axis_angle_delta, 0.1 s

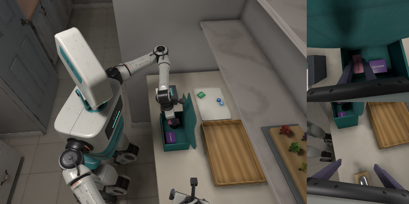R 544 -227 141, 3 36 -93, 100 -7 0, 128. L 417 194 71, 28 10 -96, 32 -95 0, 35. Base. Camera 427 -440 1089, -13 58 -80, 97 23 1

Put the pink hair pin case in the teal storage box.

right position: 0.0 0.0 0.0
left position: 0.0 0.0 -2.3; rotation: -0.70 -0.68 -0.21 0.2; gripper: 2.5
